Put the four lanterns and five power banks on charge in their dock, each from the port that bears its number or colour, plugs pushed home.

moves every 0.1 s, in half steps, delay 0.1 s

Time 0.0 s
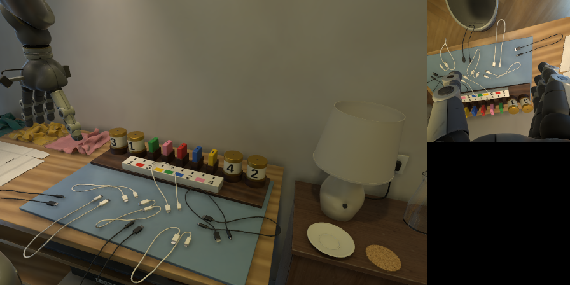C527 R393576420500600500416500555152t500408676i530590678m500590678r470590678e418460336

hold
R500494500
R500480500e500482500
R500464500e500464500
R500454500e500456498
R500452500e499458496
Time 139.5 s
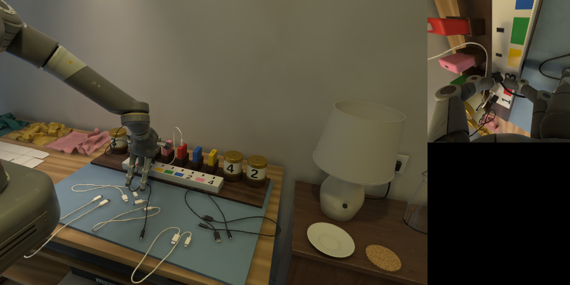C527 R442638480502588547469546417016t500479658i530625657m500519660r470624657e377512409

hold
hold
Rt500505500m500495500
R500498500
Rt500505500m500495500
Rt500501499m500496498
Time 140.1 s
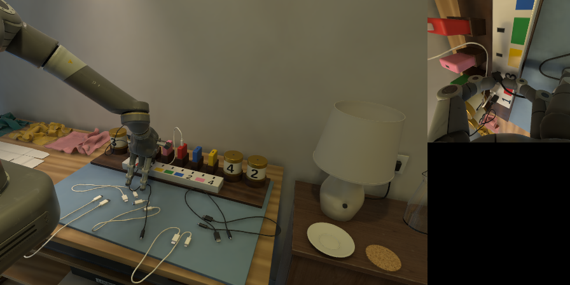C527 R442638480502588547469546417012t500481658i530625657m500516661r470624657e377512409

Rt500505497i500495505m500491495r500497502
Rt500508495i500493506m500485492r500493506
Rt500510495i500493506m500485492r500491508
Ri500492506r500492506
Ri500492506r500494504
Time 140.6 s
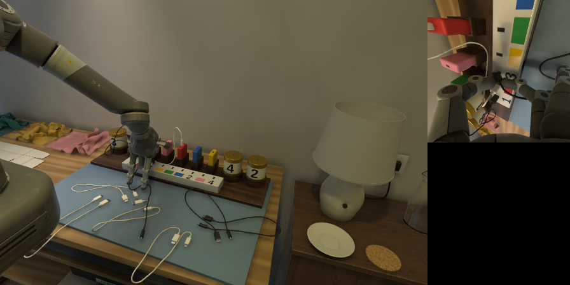C527 R442638480502588547469546417010t500481658i530618663m500515660r470615665e377511409

Ri500492506m500485492r500495504
Ri500492505r500494504
R500498498498500500500i500492505r500494504
R500492498496500501500
R498488500491500504500i500493504m500485491
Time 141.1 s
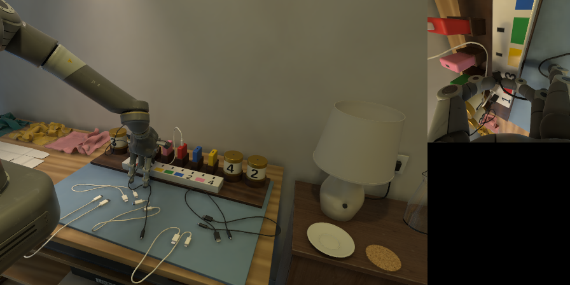C527 R442637479502589546469545416010t500482659i530606671m500515660r470606671e377511409

R497488504482500507500
R497490508476500508500
R497490508476500510500
R497490508476500510500t500510494i500498501m500485492
R499490508476500508500
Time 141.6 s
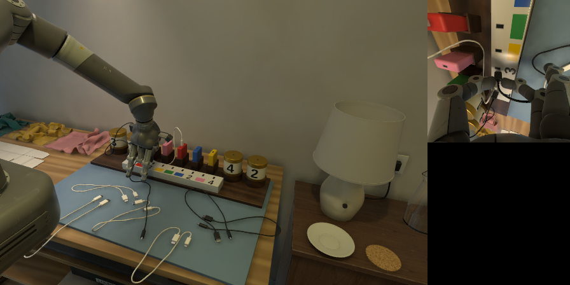C527 R441635480495595530466527410009t500482659i530600674m500514660r470605672e383508410

R499494504483500505500
R500498502491500503500
hold
hold
hold
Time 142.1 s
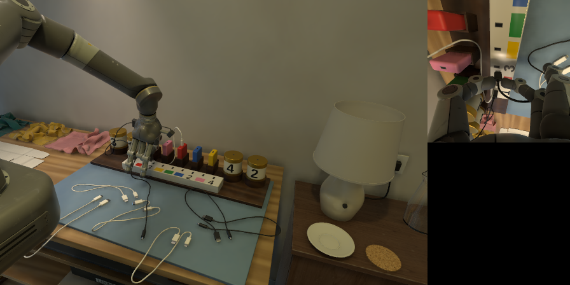C527 R440634481492598519466515407009t500482659i530599675m500514660r470605672e387510412

Rt500514491m500479487
Rt500516490i500499500m500477485
hold
Ri500498500m500476485
Ri500497501
Rt500517490
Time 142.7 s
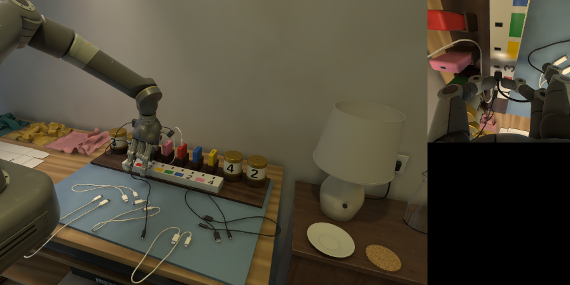C527 R440634481492598519466516407009t500482659i530597675m500514660r470605672e387510412

hold
hold
R506500501502502490500
R510502502502504480500
R504504503501502484500
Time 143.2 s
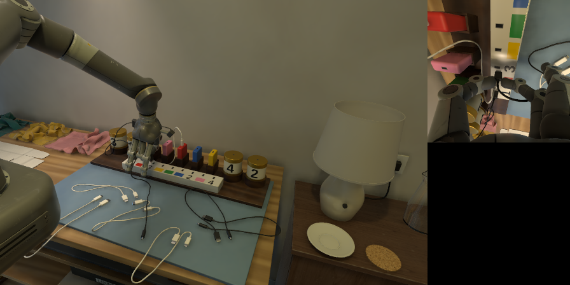C527 R441634481495598520466517408009t500482660i530595676m500514660r470605672e385510411

R500506502
hold
hold
hold
hold
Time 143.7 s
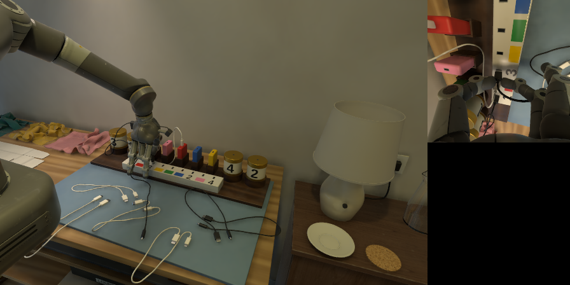C527 R442635481502598520466520408009t500482660i530595676m500514660r470605672e381512410

hold
R502500500
R502500502502500500500
hold
hold
